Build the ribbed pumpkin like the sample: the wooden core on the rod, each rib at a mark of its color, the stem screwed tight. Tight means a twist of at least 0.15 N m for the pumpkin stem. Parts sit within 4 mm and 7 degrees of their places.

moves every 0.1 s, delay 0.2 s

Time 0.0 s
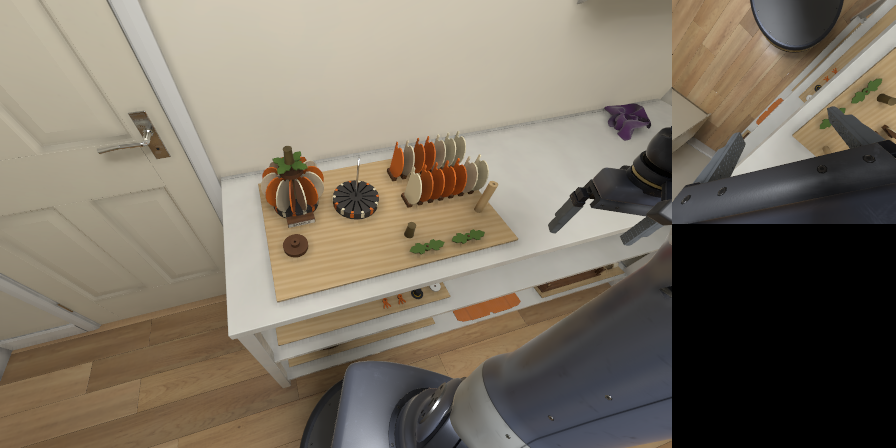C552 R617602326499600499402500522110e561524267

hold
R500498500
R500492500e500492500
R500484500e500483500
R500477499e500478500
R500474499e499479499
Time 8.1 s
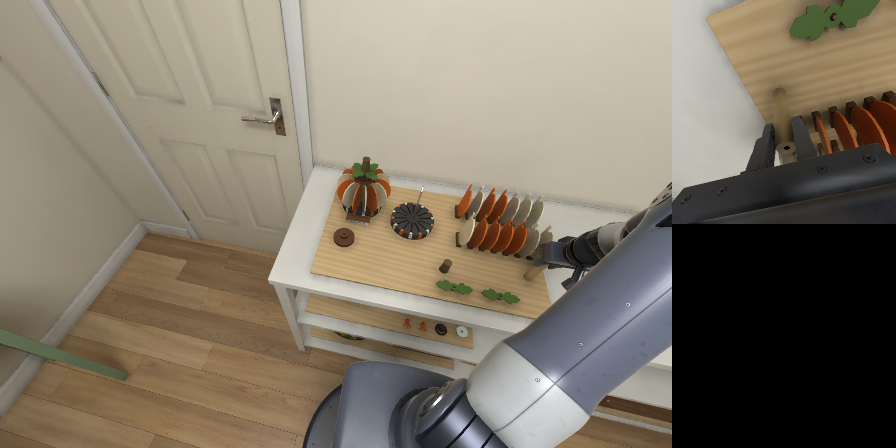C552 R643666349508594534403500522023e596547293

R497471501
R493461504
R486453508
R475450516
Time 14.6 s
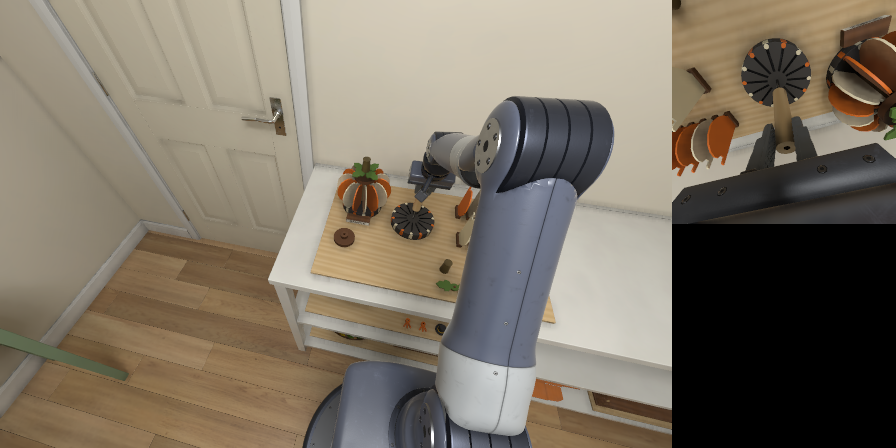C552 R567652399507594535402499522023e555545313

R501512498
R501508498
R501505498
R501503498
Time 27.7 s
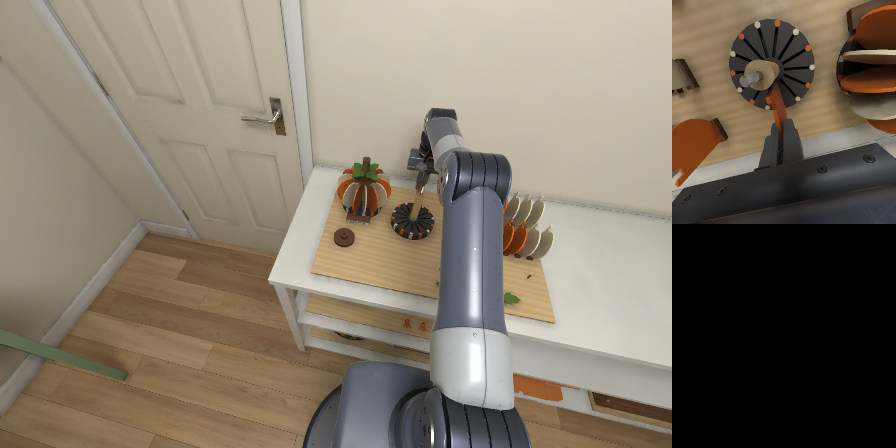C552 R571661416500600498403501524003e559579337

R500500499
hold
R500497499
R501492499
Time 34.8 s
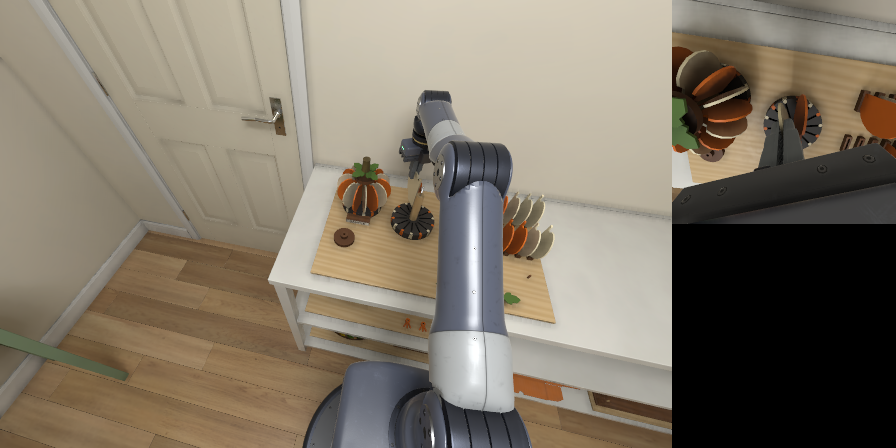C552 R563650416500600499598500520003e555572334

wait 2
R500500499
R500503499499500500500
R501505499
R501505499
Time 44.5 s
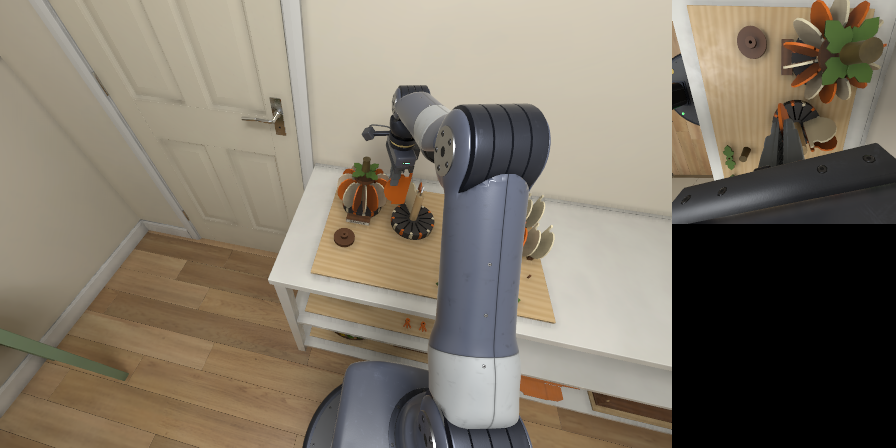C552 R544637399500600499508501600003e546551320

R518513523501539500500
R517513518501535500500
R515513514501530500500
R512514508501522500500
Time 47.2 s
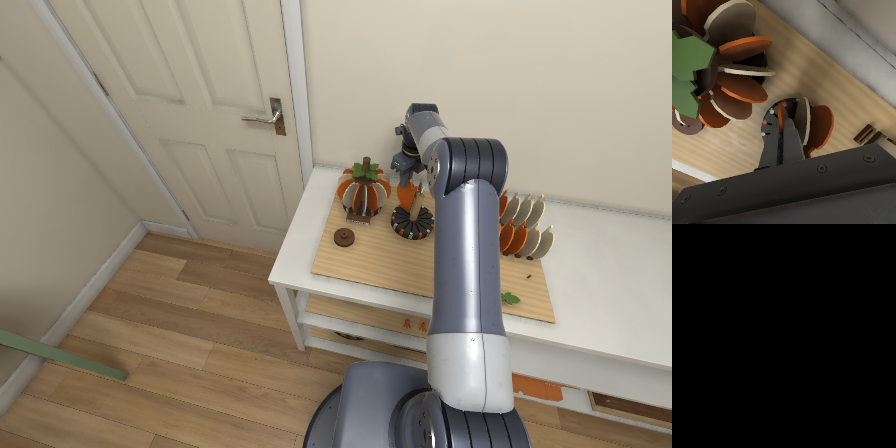C552 R556656412500600499580500560003e552570333

R501504499
R500504499
R500505499
R500505499
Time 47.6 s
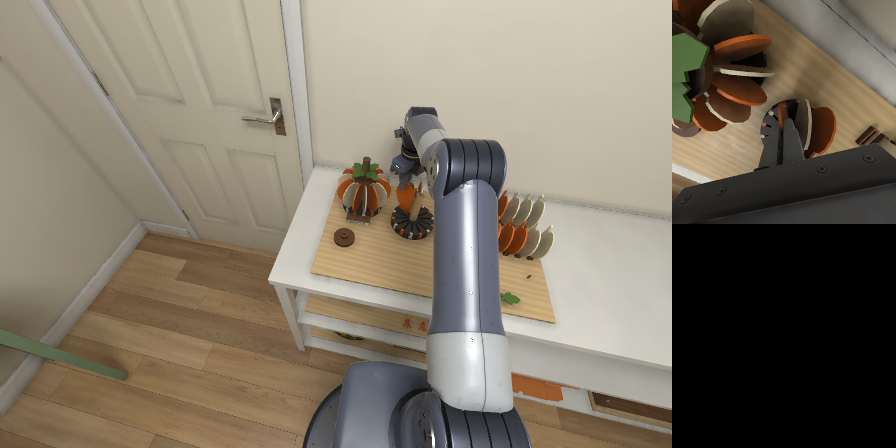C552 R556658413500600500580500560003e552571334

R501504499
R501502499
R501502498
R500502498
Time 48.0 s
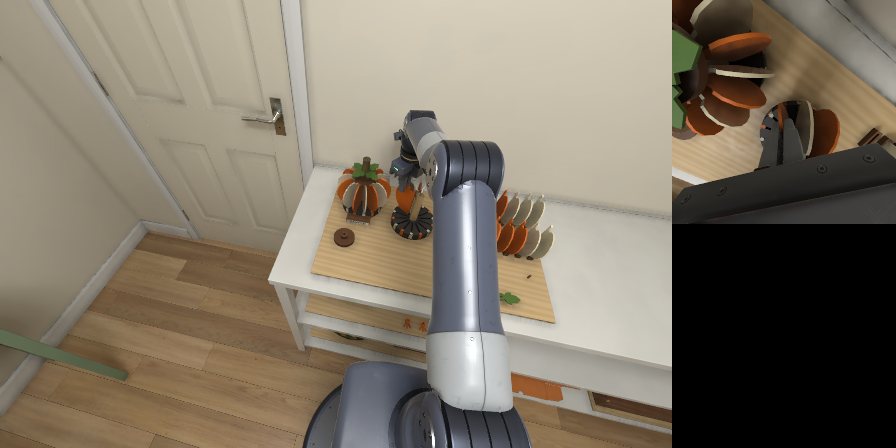C552 R556661413500600499580500560003e552572334

hold
R500501499
hold
hold
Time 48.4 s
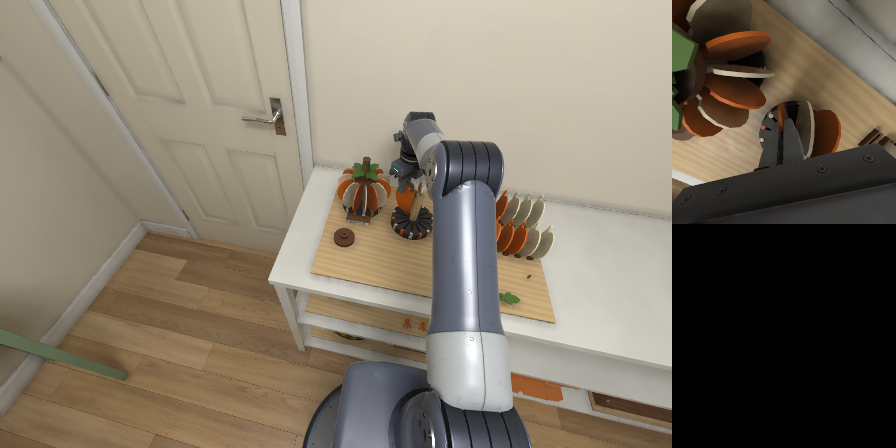C552 R556661413500600499580500561003e552572334

R500500499500500500512
hold
R501499499
R501497499
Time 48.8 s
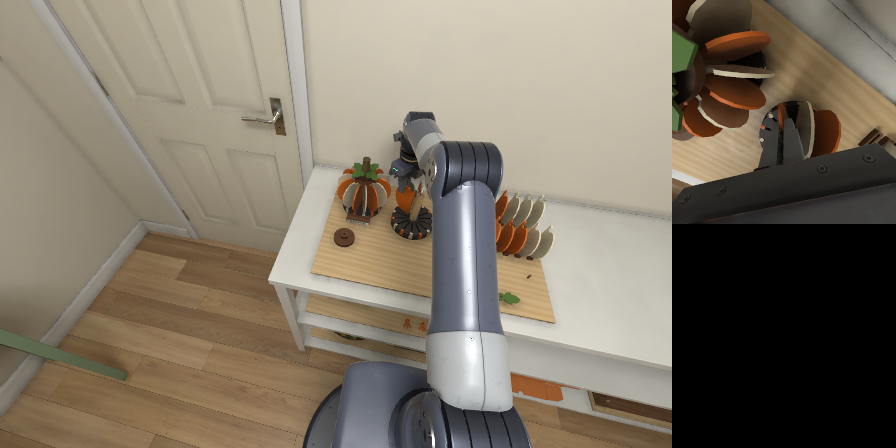C552 R556662413500600499580500561012e552573334

R500492499
R499485500
R500474501
R501466501500498500505
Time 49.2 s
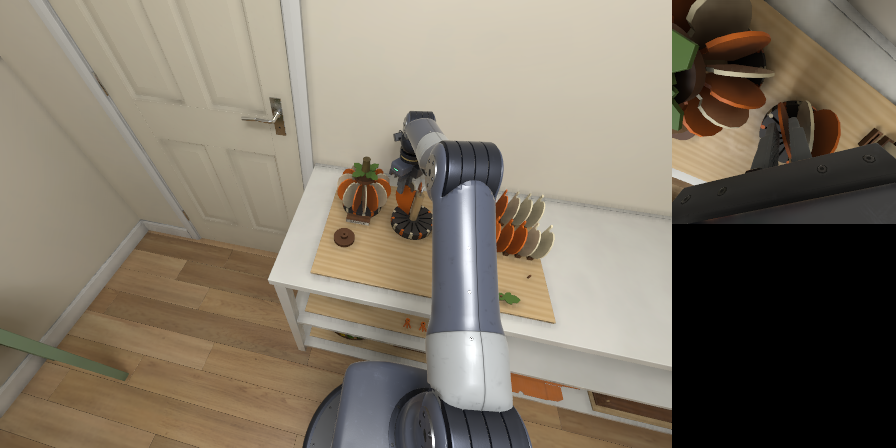C552 R556660413500600499580500561015e552571334

R507470499500491500500
R514479497500484500500
R524492495500475500500
R530500493500468500500
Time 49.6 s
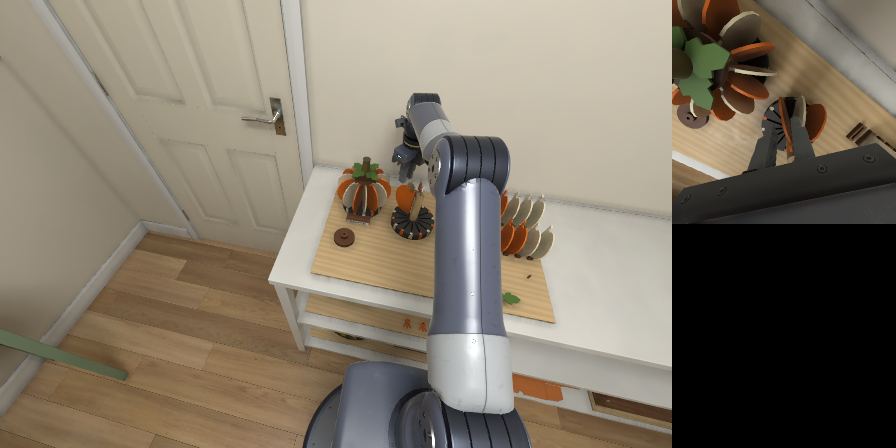C552 R558648413500600499574500567020e553567332

R536504491500463500500
R538504490501460500500
R539504490501458500500
R539504490500458499500
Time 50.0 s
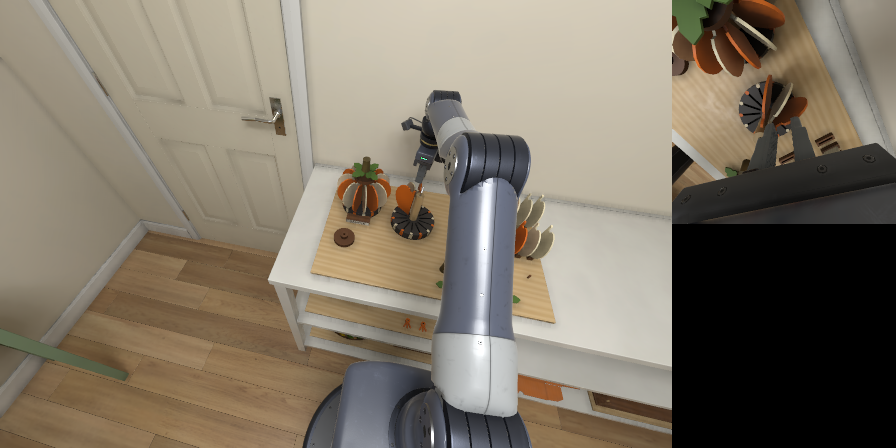C552 R571648410500600500534500594020e560566330

R538505490500459499500
R539505490500458499500
R539505490500458500500
R538504490500458500500
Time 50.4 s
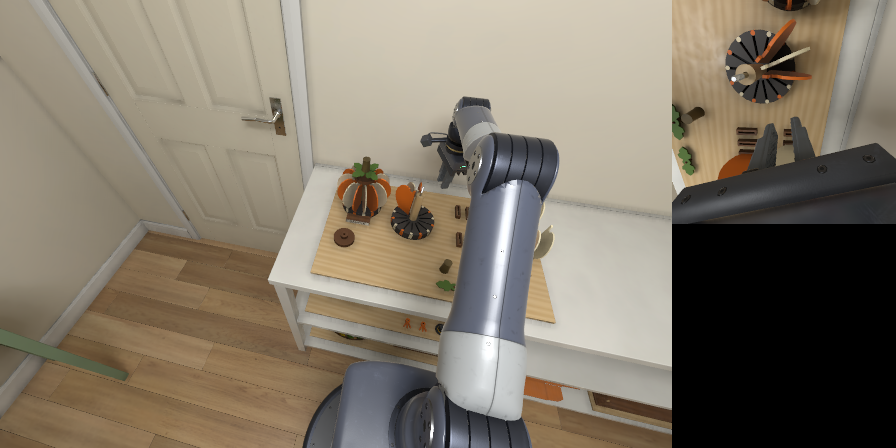C552 R588650407500600500473500596020e568566328

R537504490500460499500
R534503491500463499500
R528503493499469499500
R524503494499474499500
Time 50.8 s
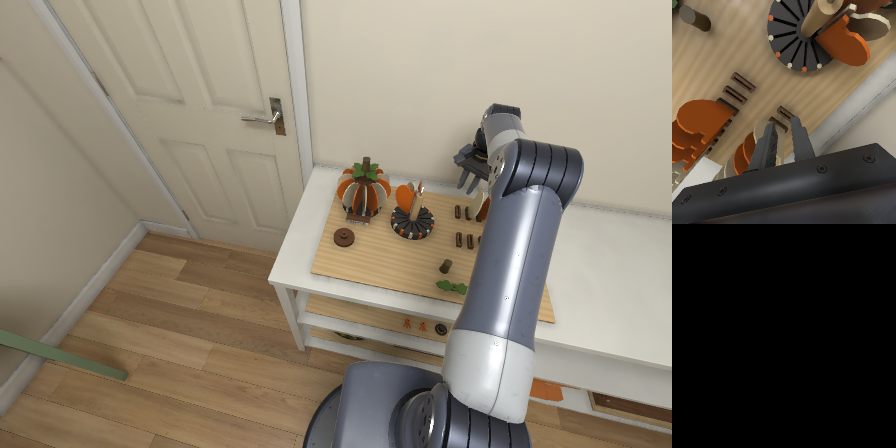C552 R604652403500600500423500564020e576569327

R520502495500478500500
R516501495500483500500
R510501496500489500500
R506500497500493500500
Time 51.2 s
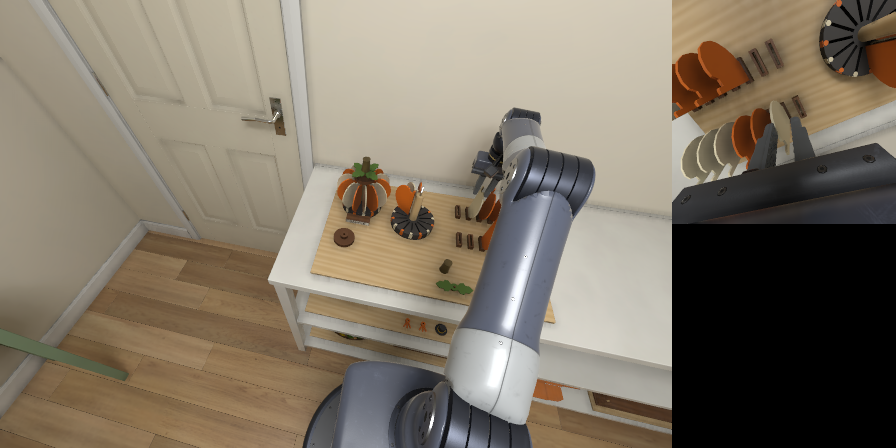C552 R614653401500600499404500529020e581572327

hold
hold
hold
R500505500501500499500
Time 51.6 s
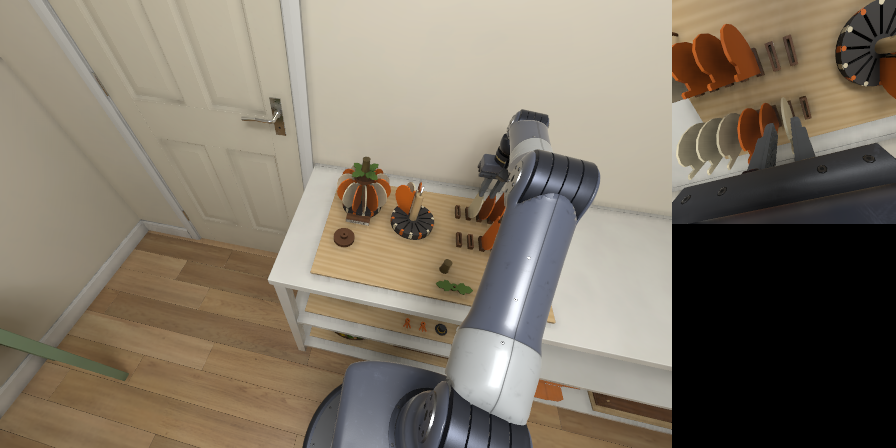C552 R616654400499600499403500523020e582572327

R500512501
R498520501500499500500
R497523501
R497518501
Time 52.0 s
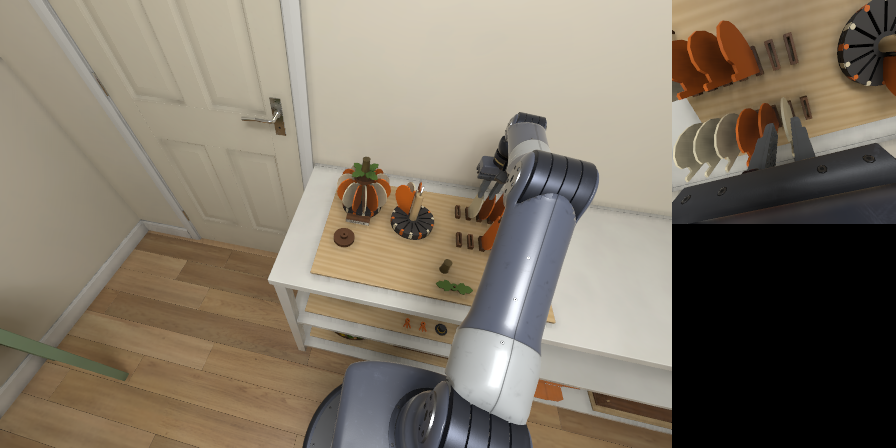C552 R616659401500600500403500522020e582574328

R498509500501500500480
R499504499
hold
R500500500
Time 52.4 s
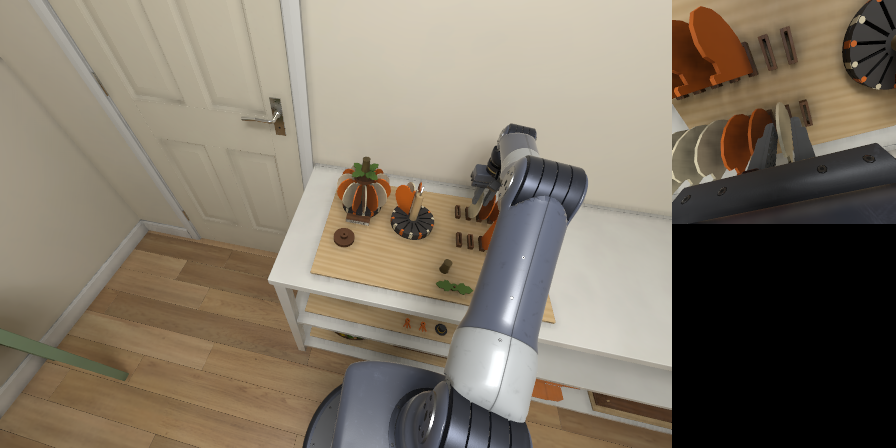C552 R615664401500600500402500522011e582577329

hold
hold
hold
hold
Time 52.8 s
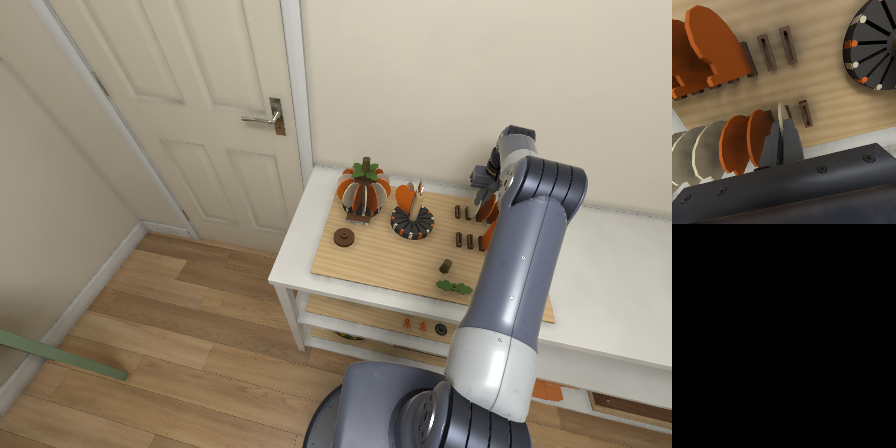C552 R615664401500600500402500522003e582577329

R500499499
R500493499
R500485499
R500473499
R498466498
R490465495500501500500
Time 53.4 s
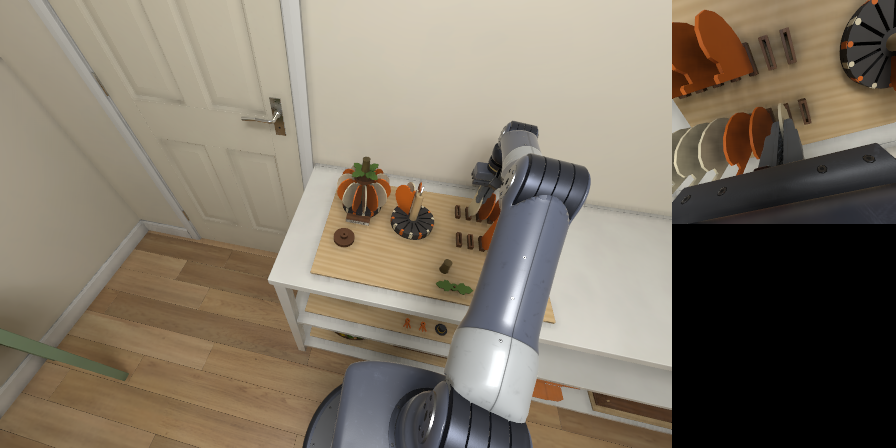C552 R615656401500600501402500522003e582574328

R480471491500502500500
R465481486500504500500
R452489481500505500500
R445494478499506500500
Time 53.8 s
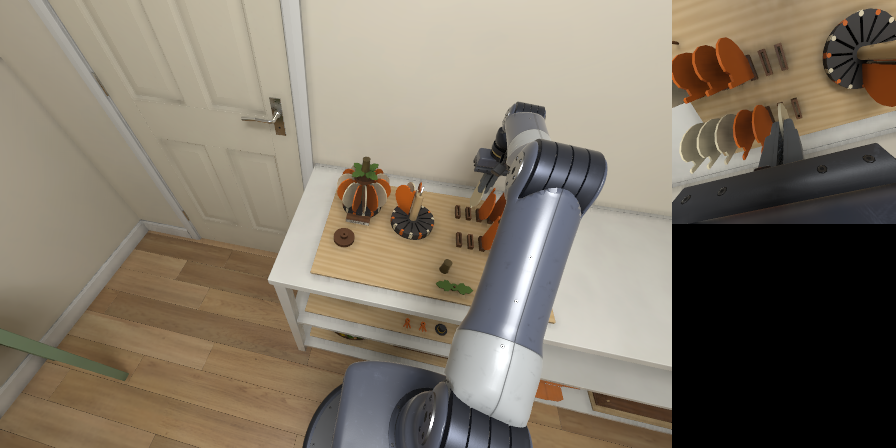C552 R606647398500600501403500525003e576562323

R443495476499506500500
R442495476500506501500
R442495476500506501500
R442495477500506501500
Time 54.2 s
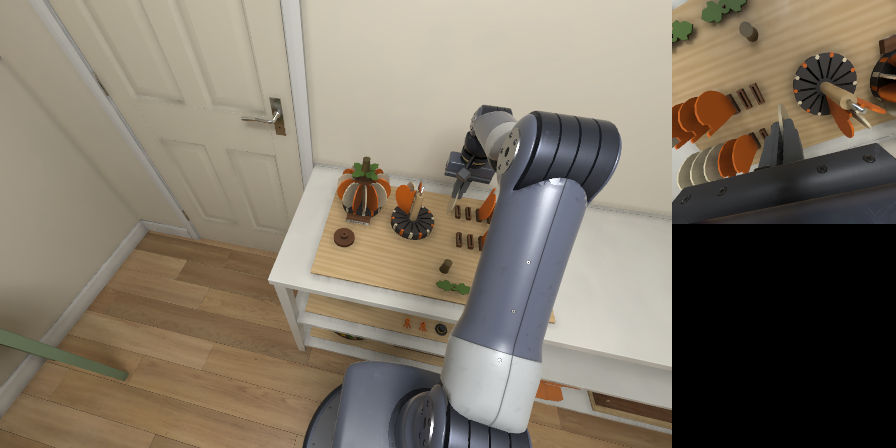C552 R582645388501600500406501534003e563548315

R445495478500507500500
R453496485500511501500
R462499495500516501500
R472502508500524501500
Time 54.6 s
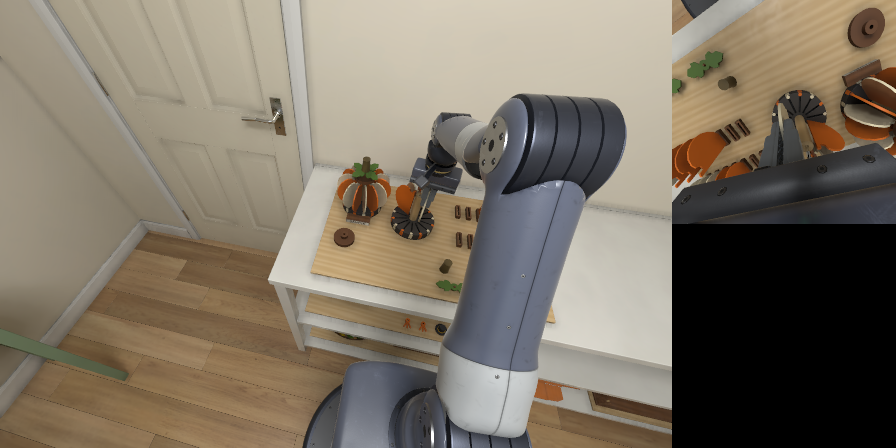C552 R558643380501600501412500548003e553540308

R479504517500532501500
R482504524500538501500
R483504526500541501500
R485505527500542501500
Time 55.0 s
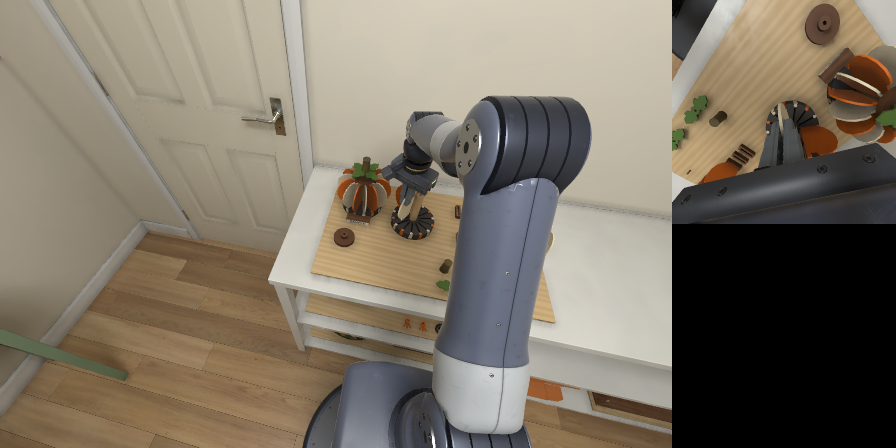C552 R548645388500600500445501584003e548544313

R490504526500541500500
R499502525501540500500
R507501523501538500500
R512500520501534501500
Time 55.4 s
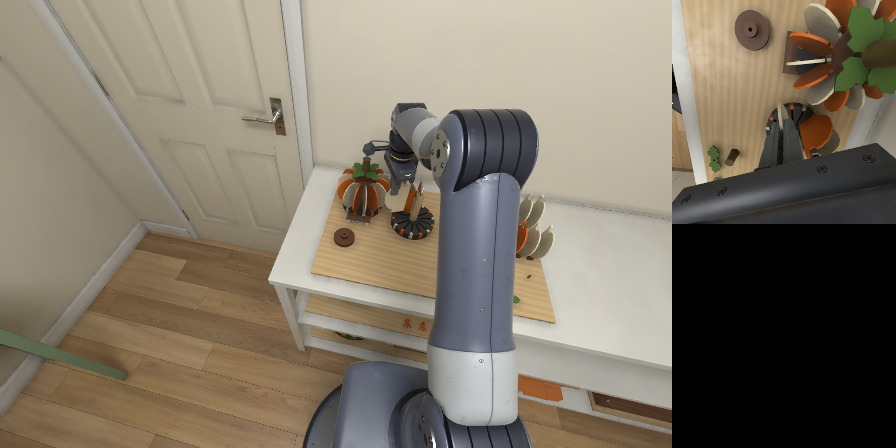C552 R545646398501600499495501600003e546553321

R512500517500529501500
R510503513500522500500
R507507508500515500500
R506509503501509500500
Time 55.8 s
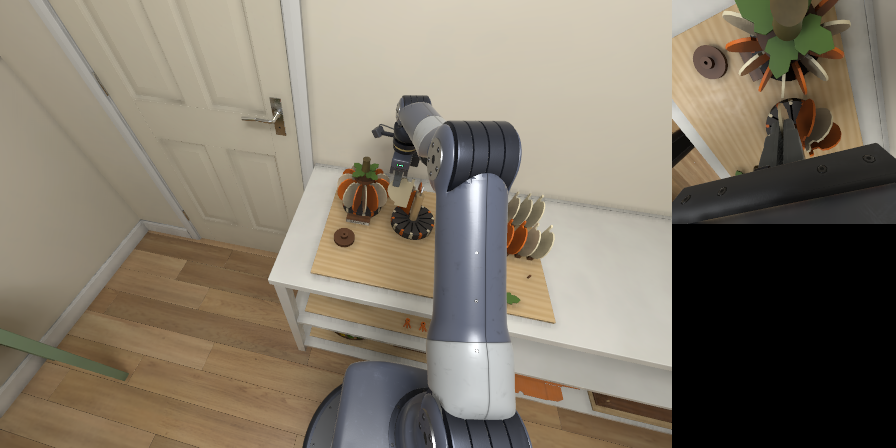C552 R549648407500600499540501592003e548560327

R504508500501504500500
hold
R501500499
hold
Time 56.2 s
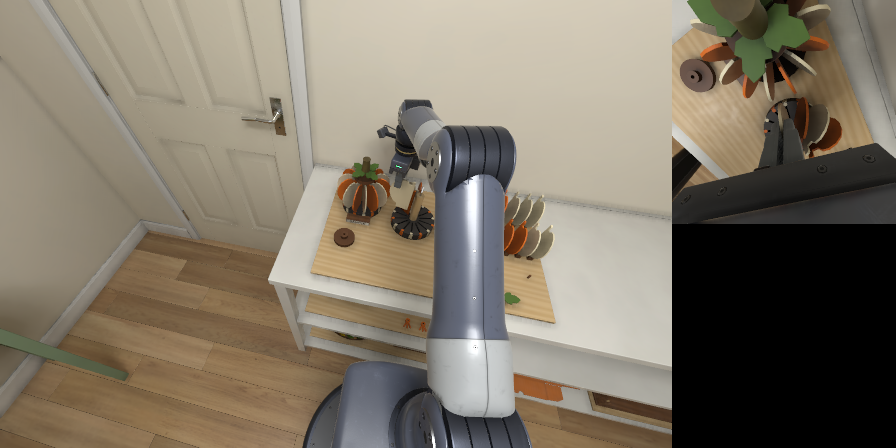C552 R550651407500600500545500589003e549562328

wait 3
R502501498499500499500
R503502498
R503503498500500499500
R502504498
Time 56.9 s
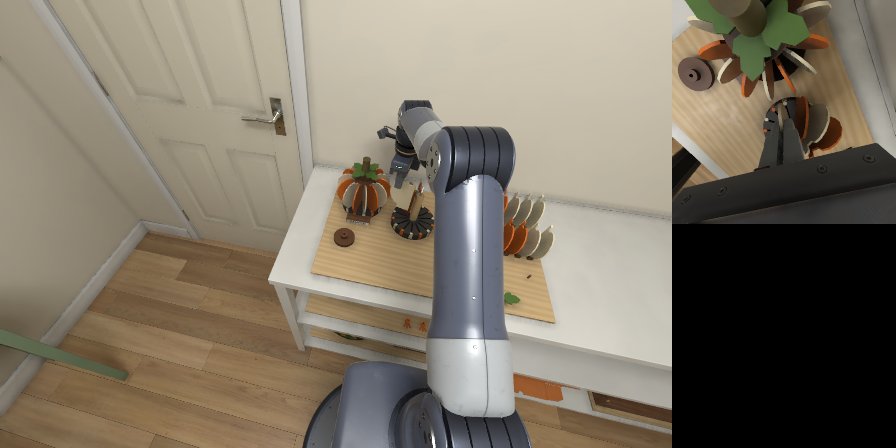C552 R551651407501600499545501589003e549563329

R501505499
R500505499
R500505499
R500505498
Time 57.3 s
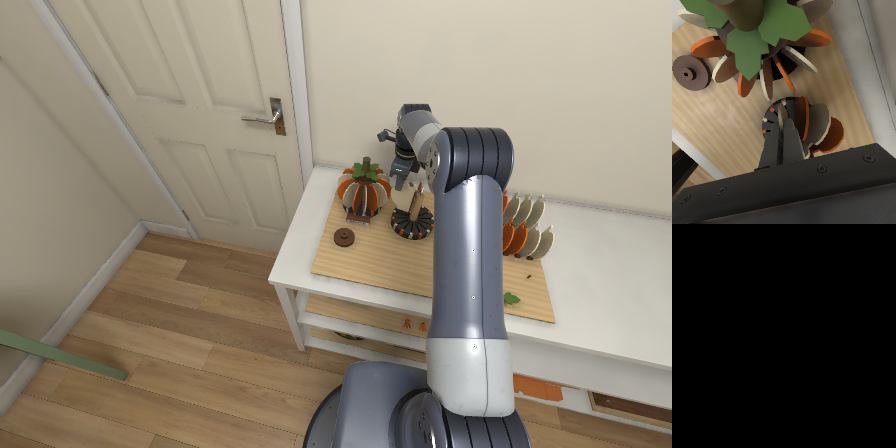C552 R551653407501600499545500589003e549563329

R501505499
R501505499
R501505499
R500504499
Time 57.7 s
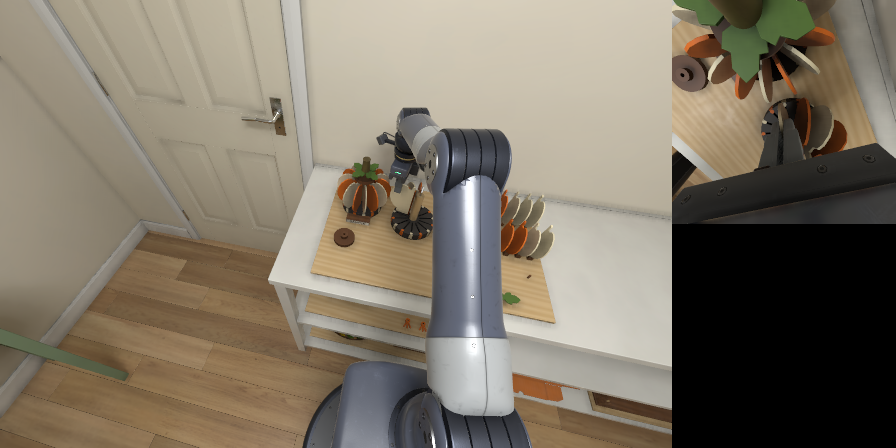C552 R551656407501600499545500589003e549564330

R500504499
R501505499
R501505499
R500504499
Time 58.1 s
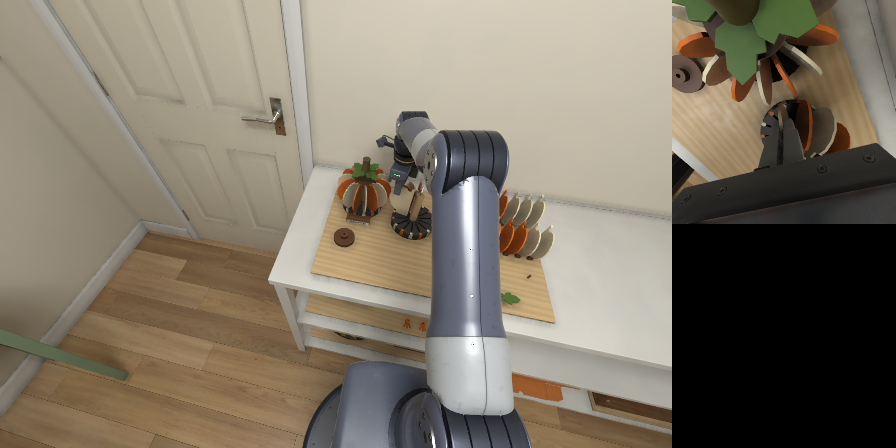C552 R551658407502600499545500589003e549565330

R500503499
R501503499
R501503499
R501502498
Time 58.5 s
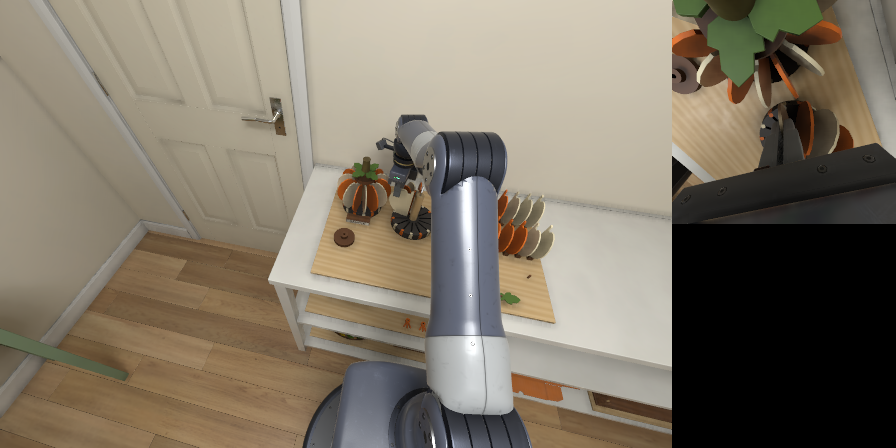C552 R551660407502600499545500589003e549566331

R500502498
R500501499
hold
hold
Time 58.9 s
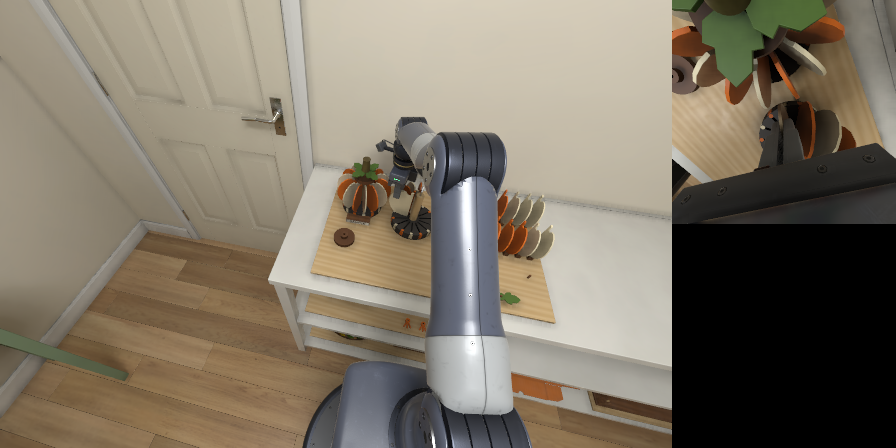C552 R551661407502600499545500589003e549566331

R500500499500500500512
hold
hold
R501497499
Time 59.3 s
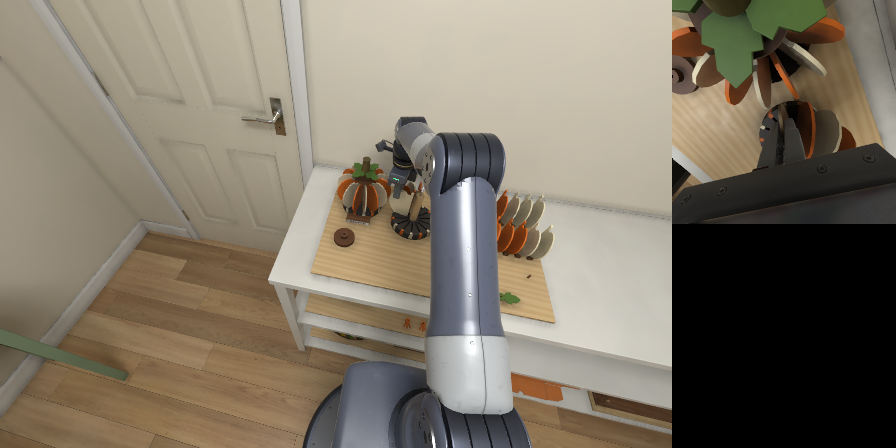C552 R551662407502600499545500589015e549567331

R500492499
R499485500
R498471500
R498459500500499500505
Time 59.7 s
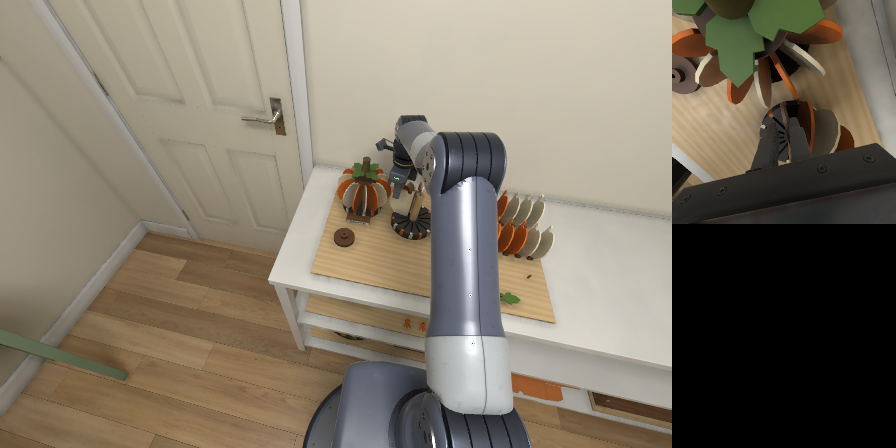C552 R551659407502600499545500589015e549565331

R501453499500497500500
R506456496500493500500
R516468490500486500500
R526480484500479500500
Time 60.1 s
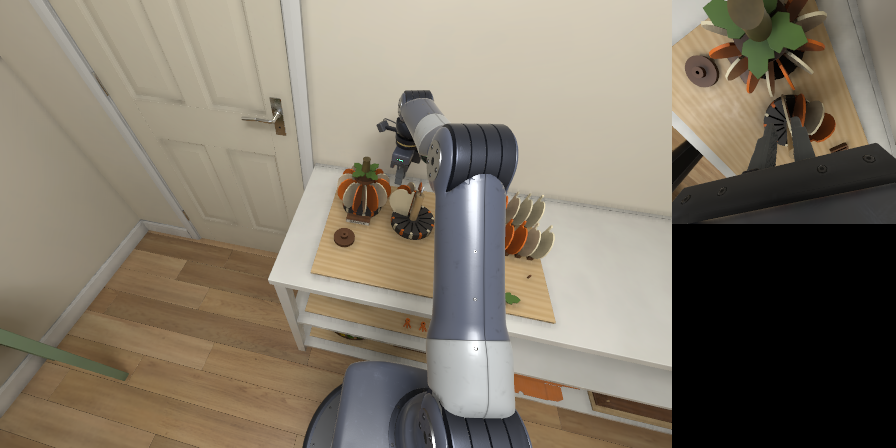C552 R552639406502600499538500592020e549559326

R538494478500472500500
R547502473500465500500
R552506470500462500500
R554506469500460500500
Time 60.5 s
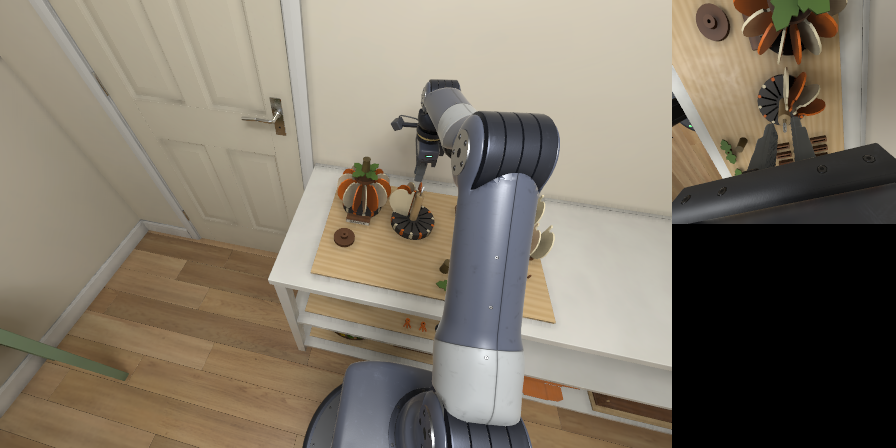C552 R566637398502600500502500600020e556551319

R554506468500459500500
R555507468500458500500
R554506469499459499500
R551506470499461499500
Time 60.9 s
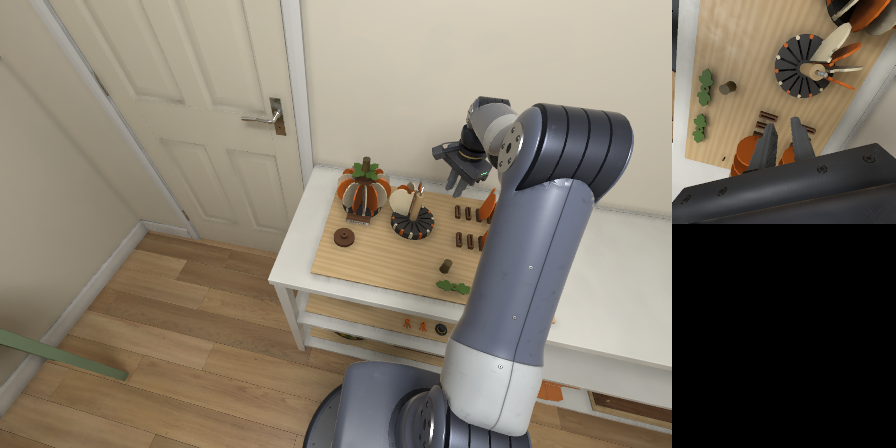C552 R589640385500600501445499583020e566546312

R546505473500465499500
R540506476500469500500
R533510480499474500500
R527515483499479499500
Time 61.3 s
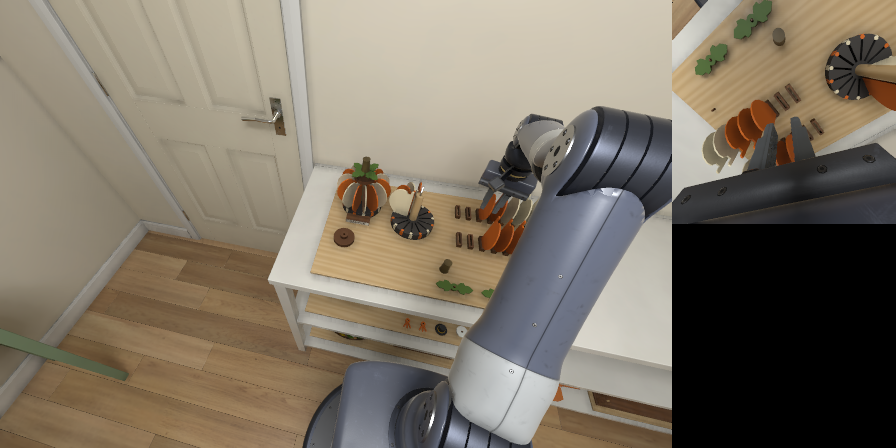C552 R609643374500600501410499544020e575545307

R517519489500486499500
R510521493500492499500
R504517497
R501511499500499500500
